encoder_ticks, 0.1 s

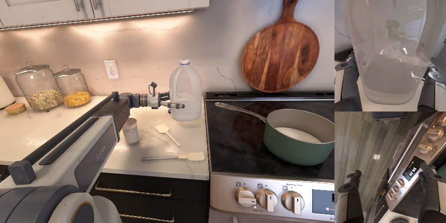R joints -14 102 227 0 -102 -76, 663 -12 161, 0 0 -100, 0 100 0, 126, tips 0 -75 146, 12 74 147, -12 74 147. L joints 71 79 168 87 -90 -6, 471 634 141, 94 -34 -6, -33 -94 8, 122, tips 0 75 144, 12 -64 149, -12 -65 148. Torso joints 678. Camera 213 7 483, 25 82 -51, 94 -34 -8
1885,3212,227,2048,883,1187,126,0,-75,146,12,74,147,-12,74,147,2853,2949,168,3033,1027,1979,122,0,75,144,12,-64,149,-12,-65,148,678

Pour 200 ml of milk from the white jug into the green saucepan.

1885,3212,227,2048,883,1187,126,0,-75,146,12,74,147,-12,74,147,2846,2954,152,3032,986,2016,107,0,47,151,12,-41,152,-12,-32,151,679
